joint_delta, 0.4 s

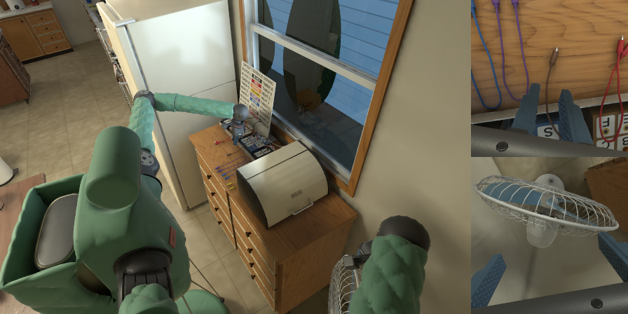R joints -18 125 26 117 122 -78 38, 621 -394 429, 0 0 -100, 0 100 0, 110. L joints 53 88 -63 115 83 -95 22, 543 620 119, -21 13 -97, 10 99 11, 24. Torso joints 732. Base. Camera 279 -584 1142, 15 72 -68, 95 -29 -9

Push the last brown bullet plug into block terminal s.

L473467477448515420371500 B500500500
